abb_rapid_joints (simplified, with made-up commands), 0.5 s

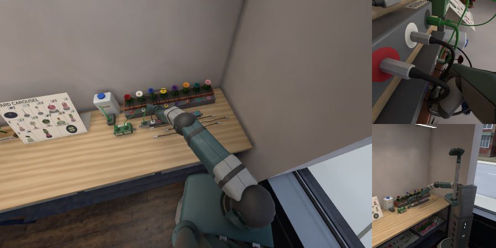R joints -44 86 52 -25 -66, 658 546 74, 84 5 -54, -2 100 7, 0, tips 13 36 105, 18 57 108, 6 45 63. Torso joints 775. Base. Head 10 57. Camera 5 183 894, 54 9 -84, 17 -99 0
MoveAbsJ [-44.1,85.7,52.1,-25.1,-65.6], v10, fine, tool0;
g_MoveTo 0.3;
Set_thumb [12.8,35.6,104.7];
Set_index [18.5,56.9,107.6];
Set_middle [6.4,45.0,62.9];
Set_torso [775.2];
Set_base [0.0,0.0,0.0];
Set_head [9.9,57.2];

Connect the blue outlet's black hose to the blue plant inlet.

MoveAbsJ [-43.9,89.0,48.8,-24.3,-66.0], v40, fine, tool0;
g_MoveTo 0.5;
Set_thumb [20.1,53.6,94.9];
Set_index [23.1,37.6,95.8];
Set_middle [6.4,44.3,63.7];
Set_torso [774.4];
Set_base [-0.1,0.0,0.0];
